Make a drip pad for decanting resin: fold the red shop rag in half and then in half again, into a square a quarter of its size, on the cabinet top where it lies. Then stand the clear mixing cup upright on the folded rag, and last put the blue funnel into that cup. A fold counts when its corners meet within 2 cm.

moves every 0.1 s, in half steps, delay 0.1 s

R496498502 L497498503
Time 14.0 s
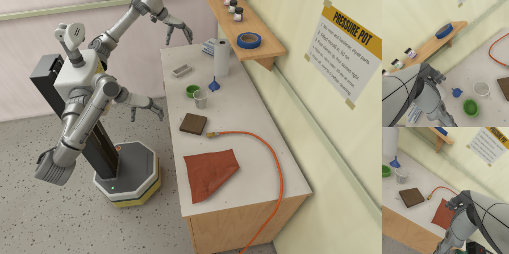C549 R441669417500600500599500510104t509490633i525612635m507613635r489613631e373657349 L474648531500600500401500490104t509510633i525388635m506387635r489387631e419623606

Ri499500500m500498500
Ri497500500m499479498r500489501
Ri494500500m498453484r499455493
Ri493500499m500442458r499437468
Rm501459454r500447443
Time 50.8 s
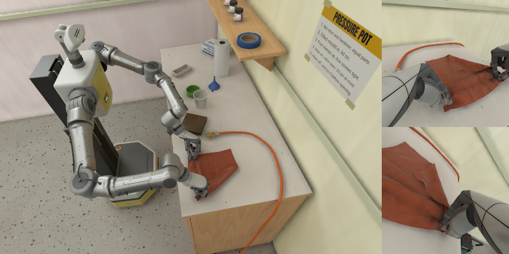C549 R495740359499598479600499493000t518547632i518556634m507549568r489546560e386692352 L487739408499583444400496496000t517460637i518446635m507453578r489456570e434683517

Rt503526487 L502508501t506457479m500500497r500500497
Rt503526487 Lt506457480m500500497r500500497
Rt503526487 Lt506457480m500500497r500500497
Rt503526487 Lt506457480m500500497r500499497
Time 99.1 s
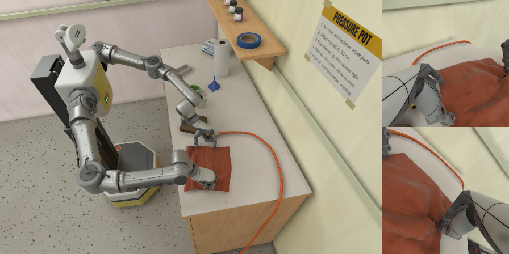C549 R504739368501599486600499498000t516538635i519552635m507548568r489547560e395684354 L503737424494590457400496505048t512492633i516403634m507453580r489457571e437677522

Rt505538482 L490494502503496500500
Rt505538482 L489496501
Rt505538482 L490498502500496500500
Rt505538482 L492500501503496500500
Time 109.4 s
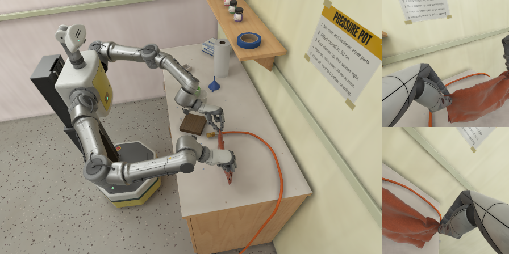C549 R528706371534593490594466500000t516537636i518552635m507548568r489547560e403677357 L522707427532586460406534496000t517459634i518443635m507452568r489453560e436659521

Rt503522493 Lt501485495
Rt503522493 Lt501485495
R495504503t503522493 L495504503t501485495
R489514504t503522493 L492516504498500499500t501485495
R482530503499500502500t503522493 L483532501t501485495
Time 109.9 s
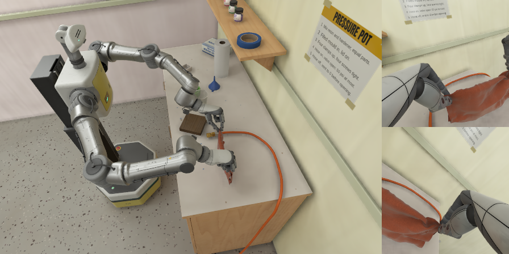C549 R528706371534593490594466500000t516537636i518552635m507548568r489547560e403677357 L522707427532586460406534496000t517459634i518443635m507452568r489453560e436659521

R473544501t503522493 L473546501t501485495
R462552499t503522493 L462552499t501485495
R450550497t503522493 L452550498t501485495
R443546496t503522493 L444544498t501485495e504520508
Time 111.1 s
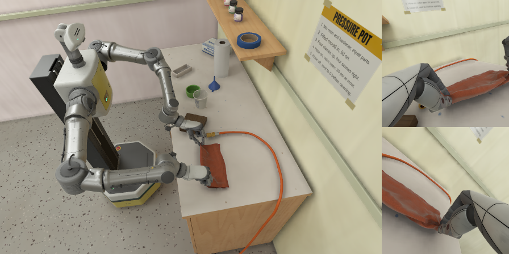C549 R503732369534593489594466501000t516537636i518552635m507548568r489547560e382671349 L498733425533585459406534496000t517459634i518443635m507452568r489453560e438667525

R464524499t503522493 L464524499t501485495e500530500
R472518500t503520493i503486494r500499500 L472518500t501487495i502512495r500501501e496516492
R480508499t501510496i501497498m500499505r500498504 L480506499t500495498i501503498m500499503r500502504e496508492
R486502501t500499498i499513501m500499506r500497508 L489500501t499506500i499491500m500503507r500503508e498504496
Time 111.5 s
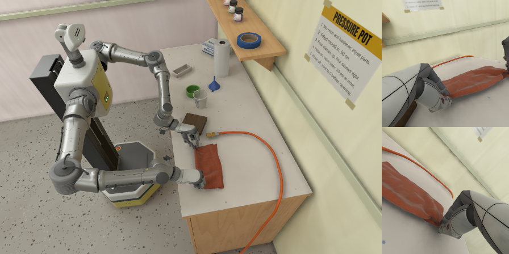C549 R496738368534593489594466501000t516537636i518552634m507548568r489547560e377669349 L490738425533585459406534496000t517459634i518443635m507452568r489453560e439672525

R490500502t499494499i498516501m500498509r500500508 L493498502t498510500i498486500m500501511r500500508e498504496
R490498502t499492499i498518500m500499508r500499506 L492498501t498511501i498486501m500501508r500501506
R490496502i499510500m500499504r500499504 L490496502i499492501m500499505r500501504
R489498501t499494500i499504500m500500502 L489498501i500498501
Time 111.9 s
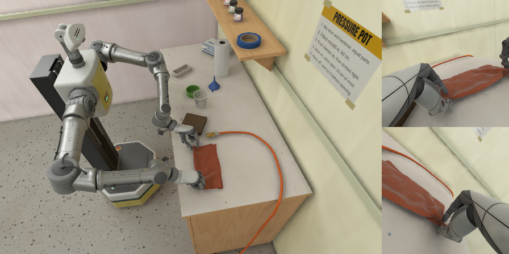C549 R495738368534594489594466500006t516534634i517567635m507546577r489545569e376668349 L489738424533585459406534496008t516466634i517431635m507453578r489455569e439672525

R489498501t499495501m500501501 L492498501t499505500
L492500501t499505501i500501500
Lt499505501
Ri500499500 Lt499505501
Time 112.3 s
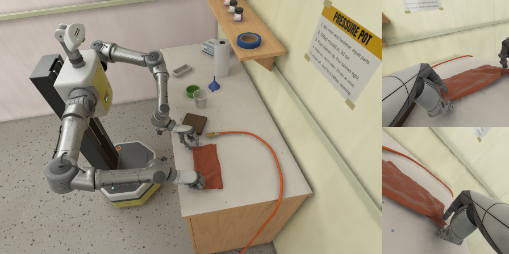C549 R493738368534594489594466500012t515531634i516571635m507547580r489543571e376666348 L487738424533585459406534496011t516468634i517429636m507453580r489457571e439672525

Lt499506501
hold
R496490502 L497490503t499507501
R493470502 L492470506
R494450508500498500500t500499501 L488448514502500501500t499507501i500497500
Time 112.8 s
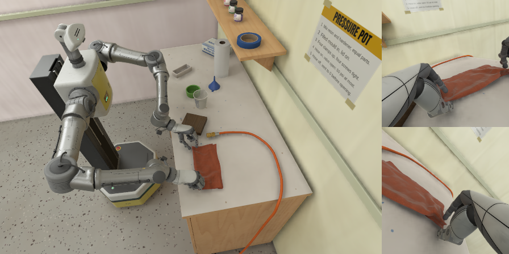C549 R493737367533594489594467500014t515529634i516571635m507547580r489543571e375666349 L487737424533585459406534496015t515472634i517429636m507453580r489457571e439671525

R494436519500498503500t500502500 L484432525502498504500t500504500i500494500
R505442538502498507500 L481426544504498508500t499505500i499491500
R518462568504496514500 L479430566508496515500t499507499i500489500
R530484591504496519500 L477436583512494520500t499509500i500489500
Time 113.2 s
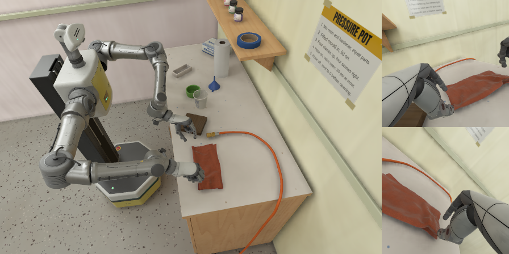C549 R493726373530595490595470501013t515530634i516571635m507547580r489543571e375658350 L483724431530587461405531495025t514478635i516422636m507453580r489457571e440662531

R538496603505494522500 L476440590512494523500t498510500i500489500
R539498606505494522500 L477444593513496524500t499511500i500489500e506458576
R537498608505494522500 L477444596515496523500t498511499i500489499
R536500606503494521500 L475448597513496522500t498511499i500489499
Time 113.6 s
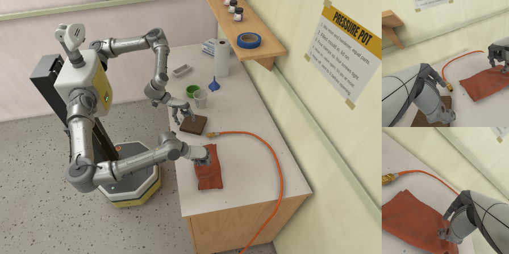C549 R501726394514599495599486504013t515530634i516571635m507547580r489543571e390674352 L479712450517594470402516493044t512490634i516408636m507453580r489457571e442650547

R537500605503494521500 L474452599513496519500t498511500i500489500
R535502601504494519500 L477458601511496517500t498511500i500490501
R532506592506494518500 L477462604511496515500t498510499i500490499
R525512576504496514500 L479466605511496512500t499507499
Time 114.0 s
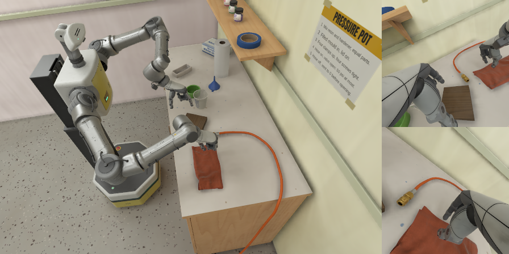C549 R508727415499600499600501509013t515530634i516571635m507547580r489543571e410683362 L474703471507597478401505491066t509505634i516393636m507453580r489457571e441642564

R517518554 L478472607509498508500i500496499
R510524535500500503500 L479476608509500505500
R506526526500500500500 L481480609509500505500
R504520519 L481484609510500503500
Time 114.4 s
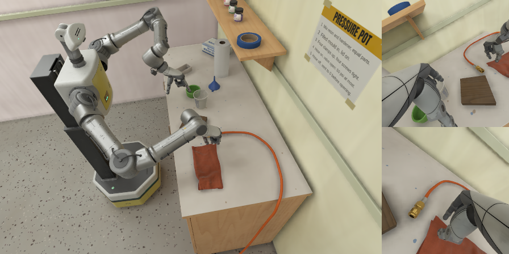C549 R512731426493600500599507510013t515530634i516571635m507547580r489543571e421688370 L470697493503599484400501490074t509510633i516387634m507453580r489457571e436637582

R501510511 L481486609509500502500
L479486611509500502500
R497498500 L481484612509500502500
L482484611509500502500
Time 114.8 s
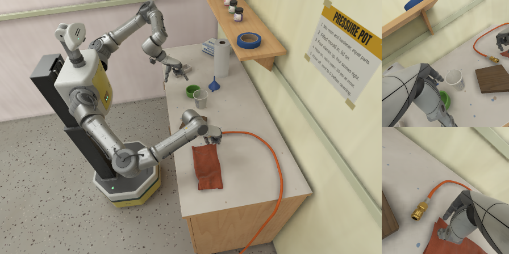C549 R513734428494600500599506510013t515530634i516571635m507547580r489543571e422689372 L466694515502599490400501490074t509510633i516388634m507453580r489457571e428634602

L482484611
L481484609506498502500
L481484609509500502500
L482484608509500502500
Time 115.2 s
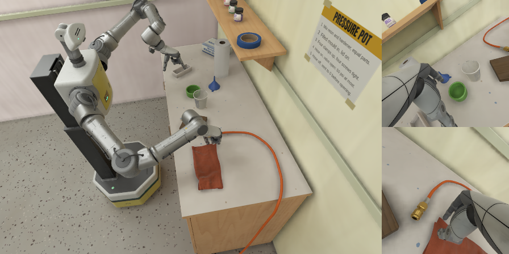C549 R513734428494600500599506510013t515530634i516571635m507547580r489543571e422689372 L463691538501600494401500490074t509510633i516388634m507453580r489457571e414634621

L482486605509500502500
L484488594507500501500
L486490572
L491492545503500500500
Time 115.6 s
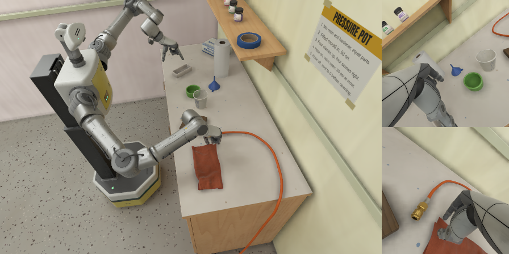C549 R513733428494600500599506510013t515530634i516571635m507547580r489543571e422689372 L459689559500600499400500490074t509510633i516388634m507453580r489457571e398635635

L496496520
L497498503
L498498499502498501500
hold
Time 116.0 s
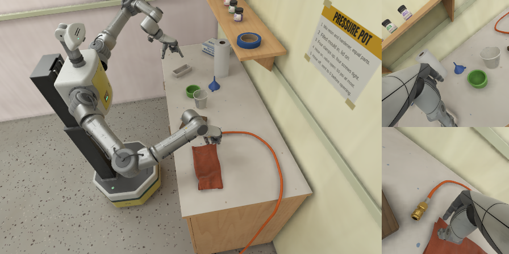C549 R513734428494600500599506510013t515530634i516571635m507547580r489543571e422690372 L459688563500600500400500490074t509510633i516388634m507453580r489457571e392636639

L497498500500500500500
R497500500
R498510499
R500518500499500502500
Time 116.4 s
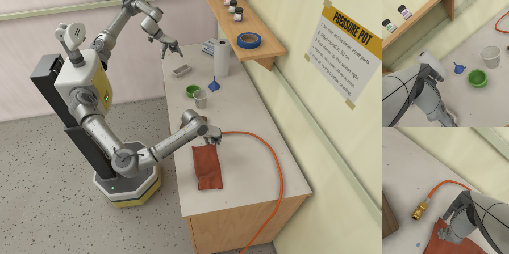C549 R513734428494600500599506510013t515530634i516571635m507547580r489543571e422690372 L459688563500600500401500490074t509510633i516388634m507453580r489457571e393636638

R500518500
R500514500
hold
hold
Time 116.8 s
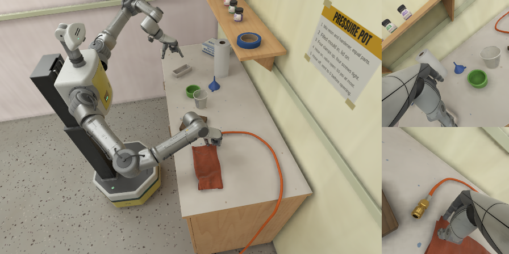C549 R513738427493600499599507510013t515530634i516571635m507547580r489543571e422691372 L459688563500600500401500490074t509510633i516388634m507453580r489457571e393636638

hold
R497500500
R497504500500500503500
R497506500
R499506502
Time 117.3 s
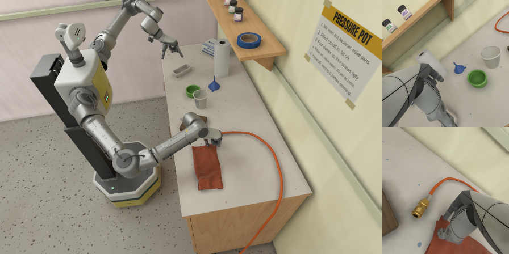C549 R513738427492600499599508510013t515530634i516571635m507547580r489543571e422691372 L459688563500600500401500490074t509510633i516388634m507453580r489457571e393636638

R499506502
R497506500
R497508500t500504500i500498500
R499506502t501505500i501496500
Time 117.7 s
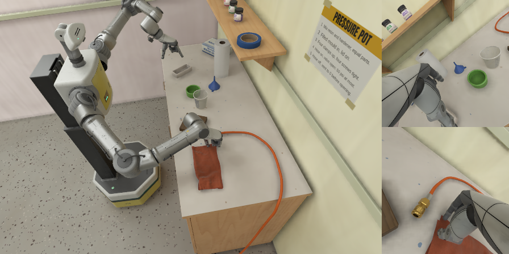C549 R513739427492600499599508510012t515530634i516570635m507547580r489543571e422692373 L459688563500600500401500490074t509510633i516388634m507453580r489457571e393636638

R500506500t501505500
R500506500t500504499
R499506502t501516495i502486496m500500498r500500498
R499504502t503525491i504477491m500500496r500500497
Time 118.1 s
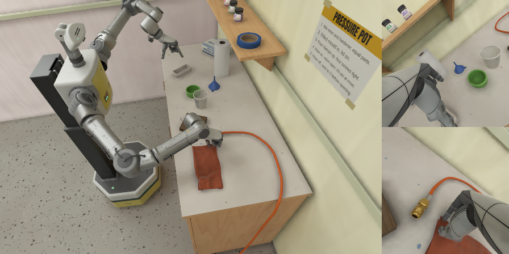C549 R514739427493600499599507510005t516535634i517566635m507547580r489543571e423692373 L459688563500600500401500490074t509510633i516388634m507453580r489457571e393636638

Rt502520493i503482493r500500497
Rt501512496i502489496m500500497r500500497
Rt500509497i500492497m500500497r500500497
Rt500505498i500495498m500500497r500500497
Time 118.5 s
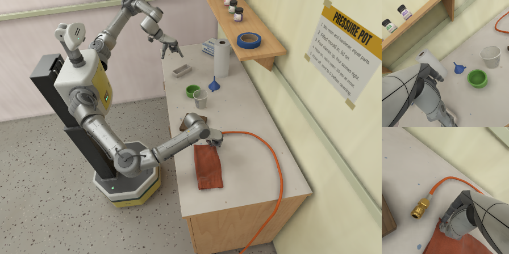C549 R514740427492600499599508510000t518544632i519559633m507547576r489543568e423692373 L459688563500600500401500490074t509510633i516388634m507453580r489457571e393636638

Rt500503499i500497499m500500497r500500497
Rt499500500i500500501m500500497r500501497
R497496500t499500501i500501501
R497486500t499497501i499503501m499500500r500500501
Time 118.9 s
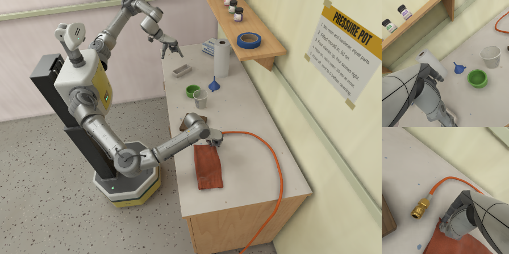C549 R514740427492600499599508510000t517543632i518559634m507547572r489544564e423692373 L459688563500600500401500490074t509510633i516388634m507453580r489457571e393636638

R498474499t499493501i499507501m499500505r500499505
R500464500500500497500t498489501i498510501r500499506
R499462502t498490501i499509501m500500503r500500506
R496474502m500500502
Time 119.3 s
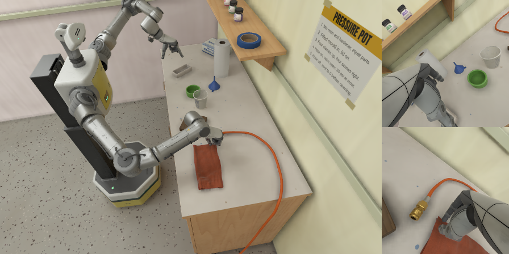C549 R514736427493600499599508510004t516536634i517565635m507547576r489543568e423690373 L459688563500600500401500490074t509510633i516388634m507453580r489457571e393636638

Rm500500502
Rm500500502
Rm500500502
Rm500500502
R497496497500506500500t500496500i500504500
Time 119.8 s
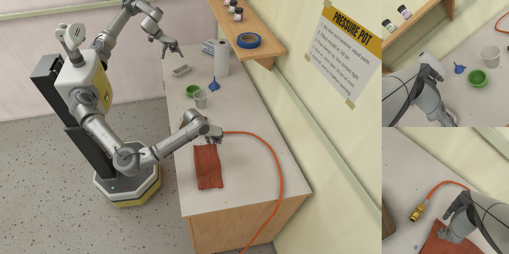C549 R514733427493600499599507510013t515530634i516571636m507547578r489544571e423689373 L459688563500600500401500490074t509510633i516388634m507453580r489457571e393636638

R495494490498514499500t499493500i500507500
R493490484498526499500t499490500i500510500
R491488479500534497500t498489500i499511500
R491488477498538499500
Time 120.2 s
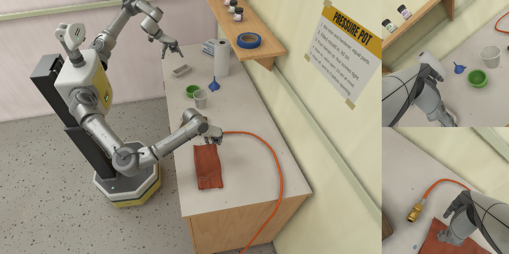C549 R514732425493600499600507500022t514524635i517578636m507547580r489544571e423687372 L459688563500600500401500490074t509510633i516388634m507453580r489457571e393636638

R491490477498538499500i500504500
R491488477498540499500
R489490475498540499500
R489488475498538499500
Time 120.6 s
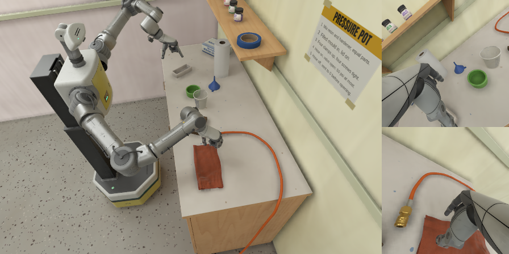C549 R512730421495600501596505472034t513516635i516585636m507547580r489544571e422685371 L459688563500600500401500490074t509510633i516388634m507453580r489457571e393636638

R489488475498538499500
R491488477496540499500
R491488477497540500500e514500512
R490488478498538499500e514506514
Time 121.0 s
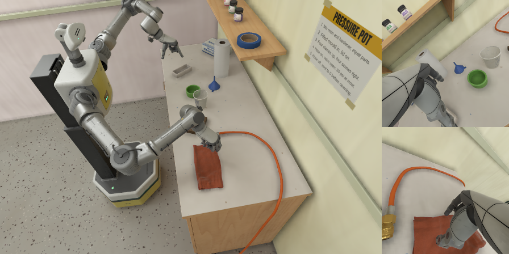C549 R511728415496600501584504446034t513516635i516585636m507547580r489544571e423683372 L459688563500600500401500490074t509510633i516388634m507453580r489457571e393636638

R489488475498538499500
R489488475498540499500
R491490477497540500500e518490515
R490488478497538500500e517470511
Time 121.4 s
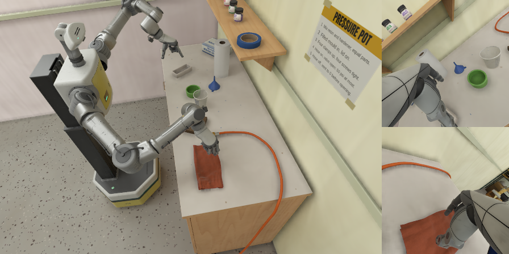C549 R509726410498600502565503424034t513516635i516585636m507547580r489544571e425683373 L459688563500600500401500490074t509510633i516388634m507453580r489457571e393635638

R491488477498538499500e517460511
R489488475498538499500e514456509
R489488475498540499500e515460513 Le503504500
R490488478497538500500e518468515
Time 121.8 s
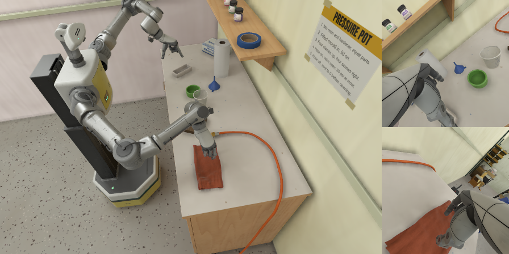C549 R507724405499600501542502409034t513516635i516585636m507547580r489544571e427676375 L459688563500600500401500490074t509510633i516388634m507453580r489457571e393636638

R492488478498536499500e516474516
R491492482498530499500e512480513
R493492486498522499500e509486511
hold
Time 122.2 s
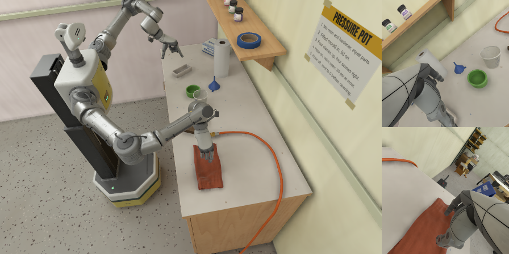C549 R506722400500600501517501401034t513516635i516585636m507547580r489544571e429669376 L459688563500600500401500490074t509510633i516388634m507453580r489457571e393636638

hold
R497498500
hold
R497500500t500501500i500499500
R497516500500502500500e509500508
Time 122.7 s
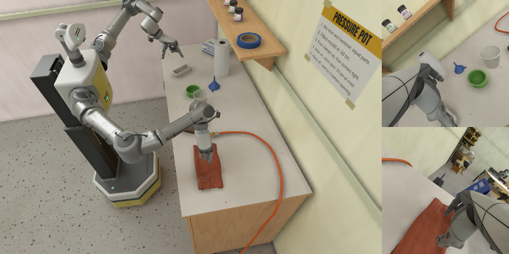C549 R506722399500600500512500401034t513516635i516585636m507547580r489544571e429668377 L459688563500600500401500490074t509510633i516388634m507453580r489457571e393636638

R499536502500506500500e509504511
R499552502500506500500e515514513
R498558499499504502500
R497550500
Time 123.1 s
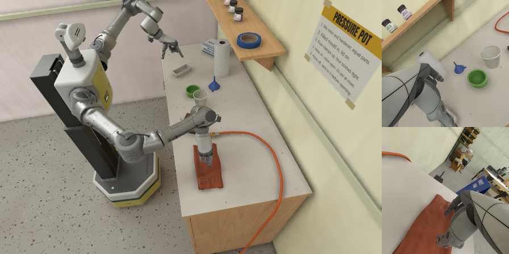C549 R506730399500600500509500400033t513517635i516584636m507547580r489544571e430669378 L459688563500600500401500490074t509510633i516388634m507453580r489457571e393636638

R497538500500502500500
R497522500
hold
hold
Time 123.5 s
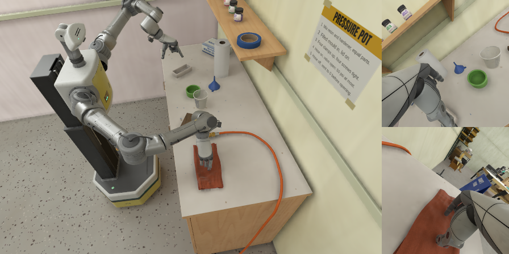C549 R506738399499600500508500400033t513517635i516584636m507547580r489544571e431673379 L459688563500600500401500490074t509510633i516388634m507453580r489457571e393636638

hold
R499500502
R497508500
R497514500
R497512500
R499508502
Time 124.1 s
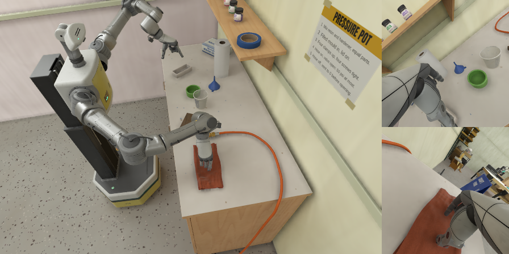C549 R506739399499600500508500400033t513517634i516584636m507547580r489544571e431674379 L459688563500600500401500490074t509510633i516388634m507453580r489457571e393636638

R499510502
hold
R497508500t500499500
hold
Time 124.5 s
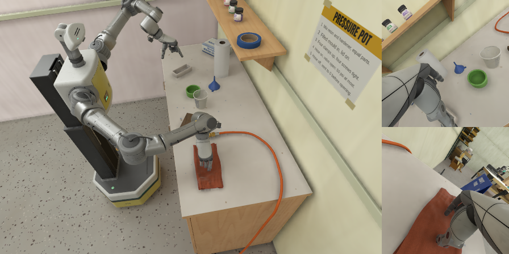C549 R506739399500600500508500400032t513518634i516585636m507547580r489544571e431674379 L459688563500600500401500490074t509510633i516388634m507453580r489457571e393636638

Rt500499499
Rt500502500i500497500
R497506500t501504500i500495500
hold
Ri500495500
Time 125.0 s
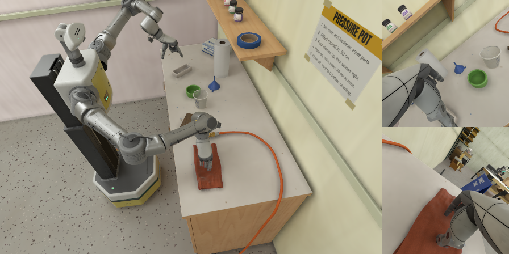C549 R506740399500600500508500400031t513518634i516583636m507547580r489544571e431674379 L459688563500600500401500490074t509510633i516388634m507453580r489457571e393636638

R498508499t501504500i500494500
hold
R497506500i500494500
Rt501504500i501494500
Rt501504500i501493500
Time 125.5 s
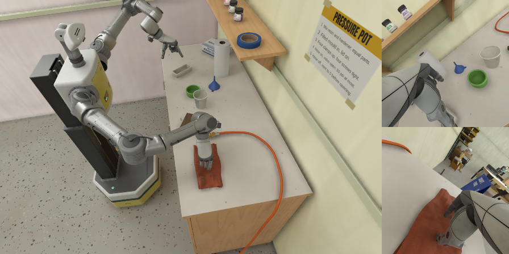C549 R506739399500600500508500400027t514520634i516579636m507547580r489544571e431674379 L459688563500600500401500490074t509510633i516388634m507453580r489457571e393636638

R497508500t501504500
Rt501505500i500493499
Ri500493499
Rt501505500i500493500
